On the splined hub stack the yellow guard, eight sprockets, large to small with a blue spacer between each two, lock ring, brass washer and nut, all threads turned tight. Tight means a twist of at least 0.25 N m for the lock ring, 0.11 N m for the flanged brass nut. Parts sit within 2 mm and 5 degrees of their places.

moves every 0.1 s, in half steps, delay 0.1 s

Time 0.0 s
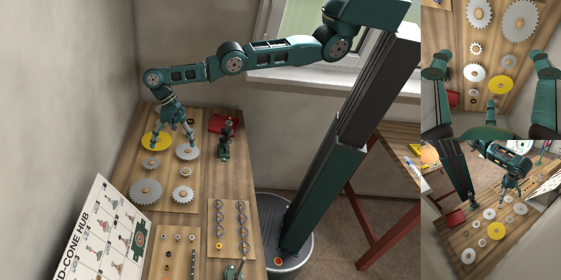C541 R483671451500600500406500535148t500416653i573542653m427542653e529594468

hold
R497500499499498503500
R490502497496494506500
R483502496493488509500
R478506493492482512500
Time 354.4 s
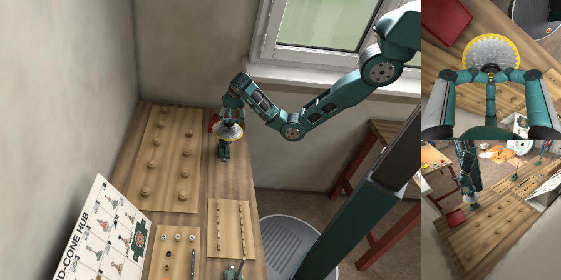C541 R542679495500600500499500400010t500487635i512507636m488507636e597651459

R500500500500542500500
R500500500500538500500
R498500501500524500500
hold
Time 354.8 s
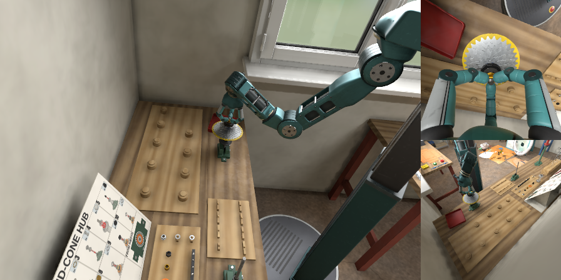C541 R542679495500600500474500404010t500487635i512507636m489507636e594650459

hold
R498500501500502500500t500505496i491495493m509495493
Rt500502499i497498498m503498498
Rt500499500i501500500m499500500
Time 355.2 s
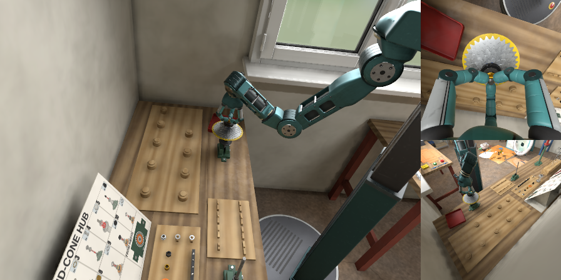C541 R542679495500600500472500404010t500487635i512507636m489507636e593649459

R500498500500498500500t500498500m499501500
R500500500500500500500t500498500i501501500m498501500
R500500500500500500500t500498500i502501500m498501500
R500500500500486500500t500497500m498501500
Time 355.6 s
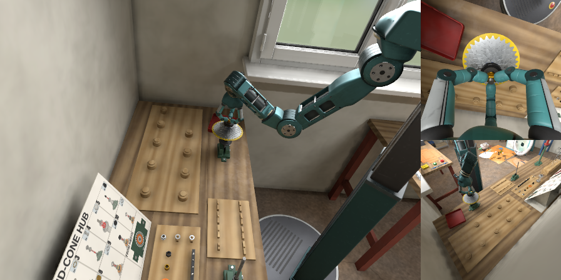C541 R542679495499600500472500404014t500485636i514508637m487508636e594649459

R500500500500470500500t500498500i502501500m498501500
R502502499499460498500
R500502500500456500500m499501500
R500500500500444500500t500499501
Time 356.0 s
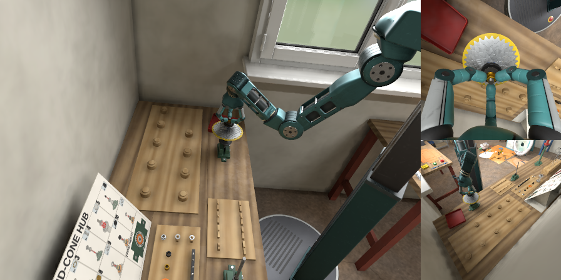C541 R541679495500600500498500400019t500483636i516509637m485509636e597651459

R500500500500432500500
R503500501500424500500
R501500502501422502500
R500500500501422502500
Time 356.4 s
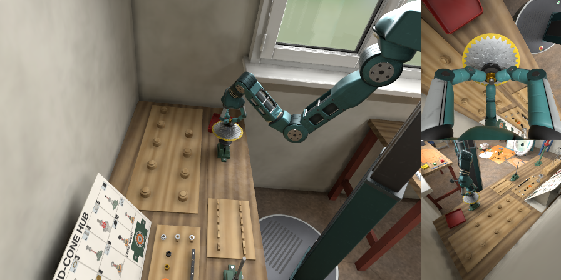C541 R541679495500600500547500412020t500482637i516509637m485509636e603654459

R500500500501428502500
R500500500500454500500
hold
hold
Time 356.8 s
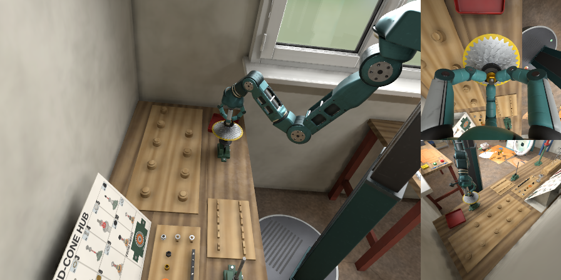C541 R541679495500600500574500433020t500482637i516509637m485509636e606655459

hold
Rt500505500i495497500m504498500
hold
Rt500505500m504497500
Rt500504500i500500499m502499500
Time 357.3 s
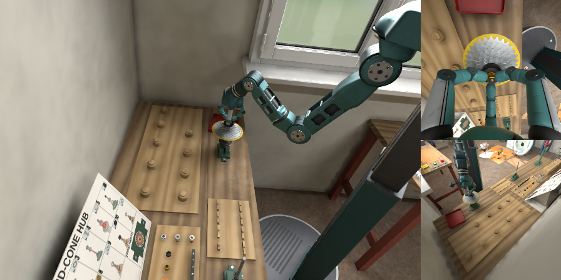C541 R541679495500600500574500433014t500485637i513508637m487508637e606655459

R500500500t500501498i496498497m503498497
Rt500504496i491495494m508495494
Rt500507494i487493491m511493491
Rt500506496i490494493m509495494
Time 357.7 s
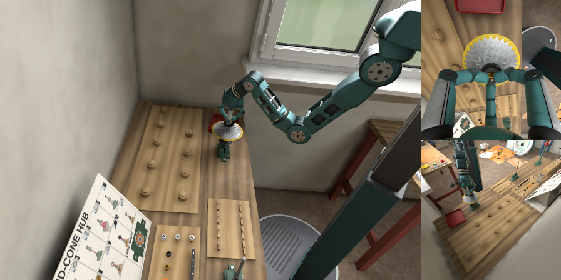C541 R542679495500600500574500433011t500487636i512507636m488507636e606655459

Rt500505497
Rt500506496i490494493m510494493
Rt500505497i491495494m509495494
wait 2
R500500500500518500500
R500500500500538500500
R500500500500548500500
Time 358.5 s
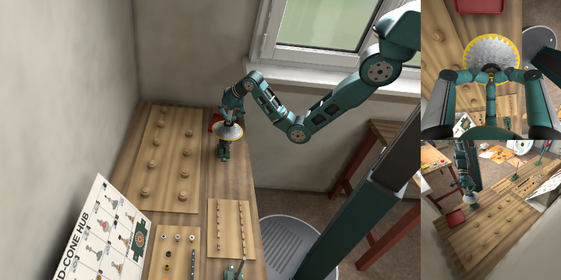C541 R542679495500600500568500427010t500487636i512507636m488507636e605655459

R500500500500550500500
R500500500500550500500
R500500500500550500500
R500500500500548500500i490495493m509495493
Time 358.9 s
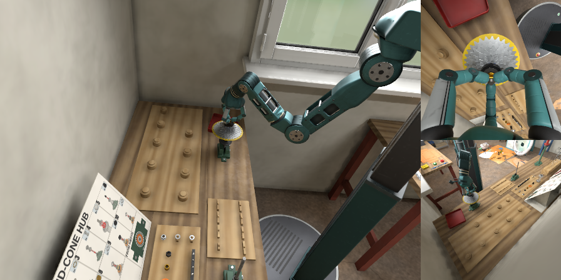C541 R542679495500600500539500408010t500487636i512507636m488507636e602654458

R500500500500546500500t500506496i489494492m511494492
R498500501500530500500t500507495i488493491m512493491
Ri487493490m513493490
hold
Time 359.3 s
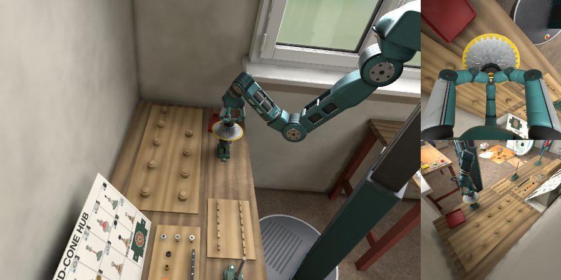C541 R542679495499600500514500401011t500487636i512507636m488507636e599653458

hold
R498500501500502500500t500504497i493496495m507496495
R500498500500504500500t500500501i499500500m501500500
R500498500500502500500t500499500i501500500m499500500
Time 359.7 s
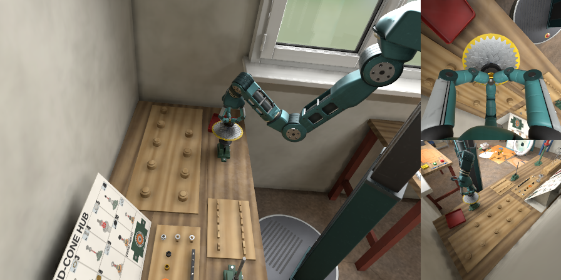C541 R542679495499600500513500401011t500487636i512507637m488507636e599653458

Rt500498500i502501500m498501500
Rt500498499m498501499
R500500500t500497500i502501500m497501500
R500500500500490500500t500497500i502501500m498501500
R500500500500480500500
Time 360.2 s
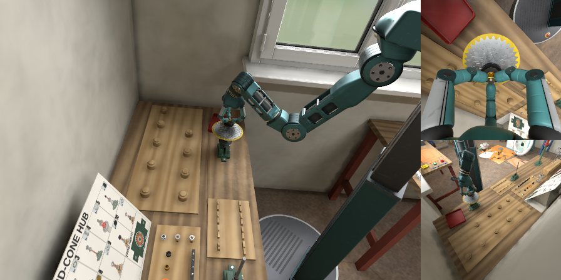C541 R542678495499600500513500401017t500484636i514508637m485509636e599653458

R500502500500476500500
R500502500500476500500
R500502500500484500500
R500500500
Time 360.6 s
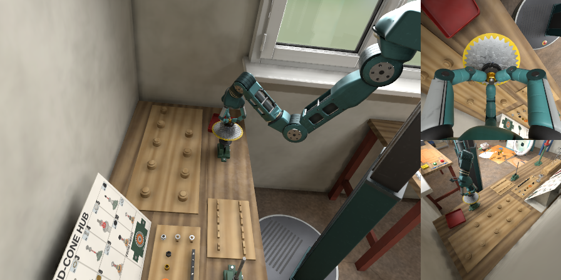C541 R541679495500600500530500404019t500482636i516509637m484509636e601654458

hold
hold
Rt500505500i495497499m504498500
hold
Rt500505500i495497500m504498500
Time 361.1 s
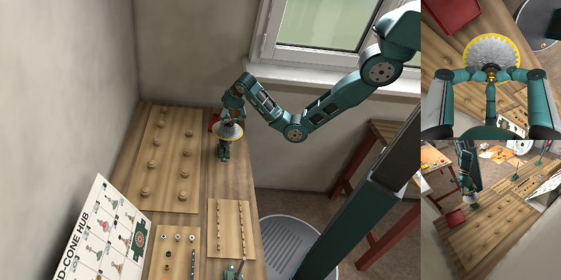C541 R541679495499600500531500405016t500485636i514508637m486508637e601654458

Rt500499500i501500500m504497500
Rt500501499i497498498m503498498
Rt500505496i492495494m508496494
Rt500507495i490494492m508495492
Rt500506496m508496494
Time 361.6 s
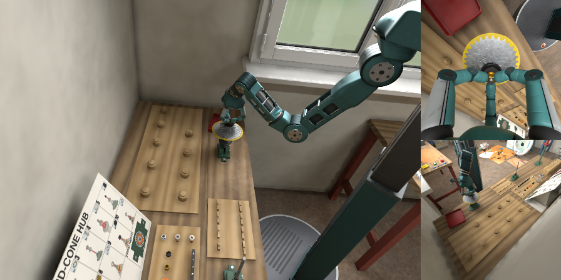C541 R541679495499600500530500405011t500487635i512507636m489507636e601654458

hold
Ri490494493m508495494
Rt500507496i489493492m509495493
Ri488493491m511494492
Rt500508495i487492490m511494491
R501498502500510500500i487492490
R500498500500532500500i487492490
R500498500500548500500
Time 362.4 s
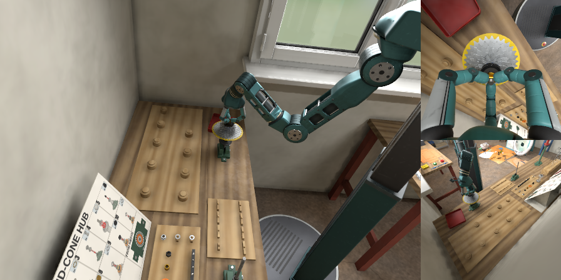C541 R542679495499600500521500402010t500487635i512507636m489507636e600653458

R500500500500554500500t500505497i491495493m508496494
R500500500499556498500t500506496i490494492m509495493
R500500500499556498500t500507495i489493491m511494492
R500500500500544500500i487492490m512493491
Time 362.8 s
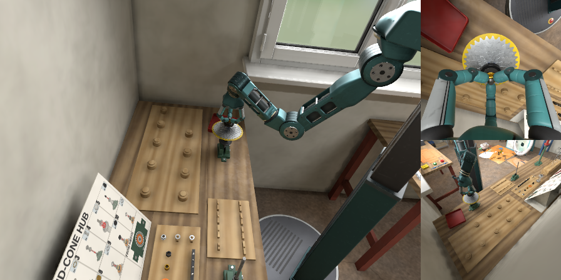C541 R542679495500600500488500401011t500487636i512507636m488507636e596651459

Rt500508494
R498500501500506500500
hold
hold
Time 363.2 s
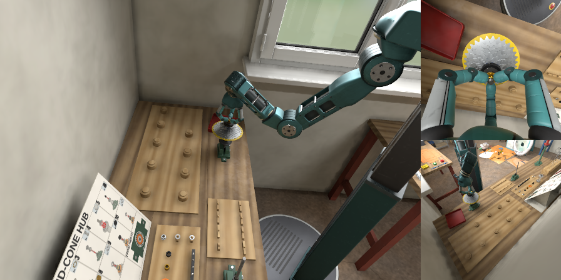C541 R542679495499600500474500404012t500486636i513507637m488507636e594650459

R500500500500504500500t500504497i493496495m507496495
Rt500499500i499500500m501500500
Ri501500500m499500500
R500500500499500498500t500498500i502501500m498501500
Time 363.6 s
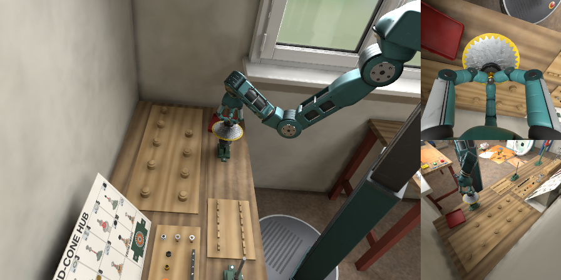C541 R542679495499600500472500404013t500485636i513507637m488507637e594649459

Rt500498500i502501500m498501500
R500500500500500500500t500497500i502501500m497502500
R500500500500496500500t500492500i507504500m493504500
R500500500500490500500t500487502i511506500m489507500
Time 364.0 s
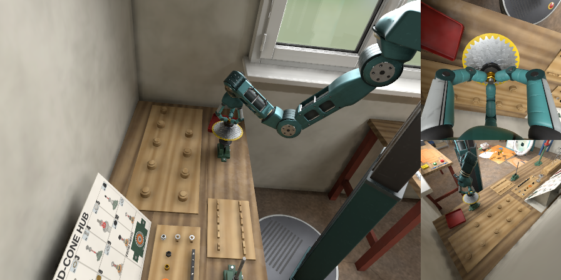C541 R542678495500600500473500404019t500482636i515509637m485509637e593649459

R500498500500482500500t500485503i514508503m486508504
R500494500500476500500t500485508i516509511m484509511
R500492500500470500500t500486513i514508514m489506512
R501490502500464500500m491505510
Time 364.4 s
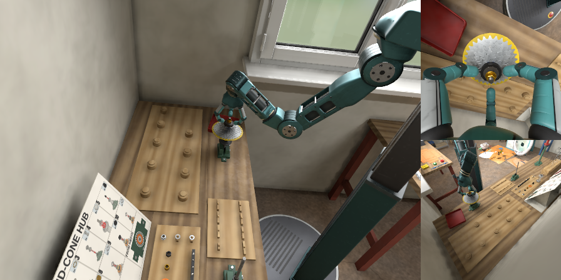C541 R541678495500600500489500401061t500462645i534520647m467519646e595650459

R501486502500460500500
R500482500501460502500
R500482500501462502500
R500480500500462500500t500499500
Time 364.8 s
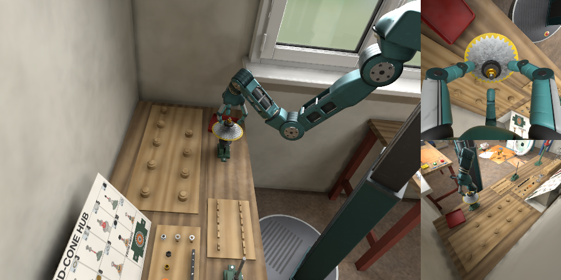C541 R541674495500600500517500402070t500458651i538522651m462522651e597652459

R500476500500460500500
R500470500500460500500
R502452499500464500500
R500432500500470500500
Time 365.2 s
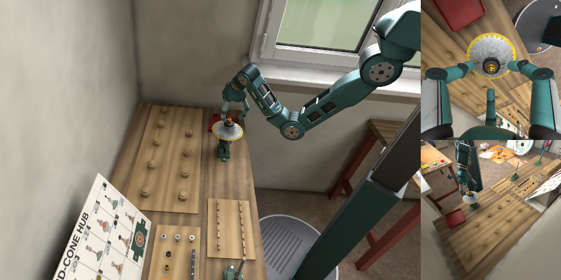C541 R542668495500600500544500410071t500457651i538522651m462522651e597651460

R500432500500476500500
R500446500500482500500
R500466500500490500500
R500480500500494500500
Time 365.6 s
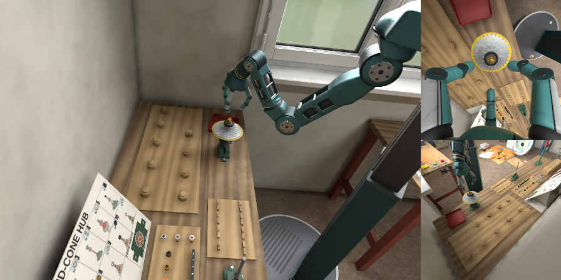C541 R542656495500600501556501417071t500457651i538522651m462522651e592648463

hold
hold
hold
hold
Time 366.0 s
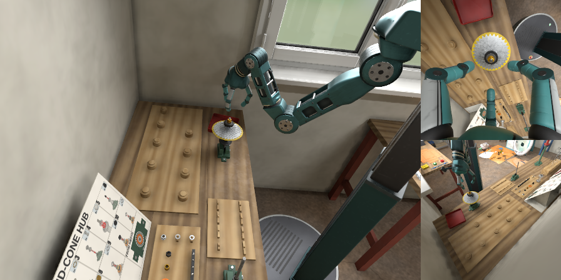C541 R542655495500600501557501418071t500457651i538522651m462522651e592647464

hold
hold
hold
hold
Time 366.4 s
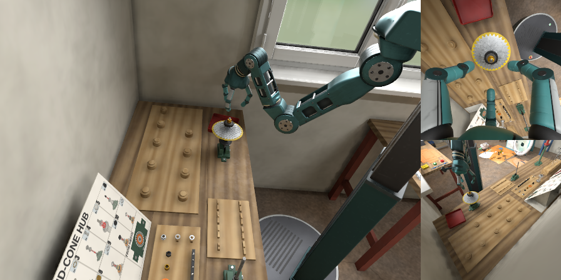C541 R542655495500600501556501417071t500457651i538522651m462522651e592647464

hold
hold
hold
hold
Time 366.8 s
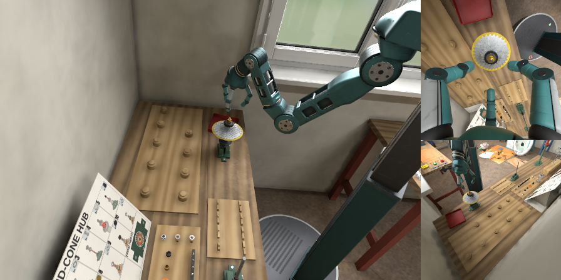C541 R542655495500600501556501417071t500457651i538522651m462522651e592647464

done
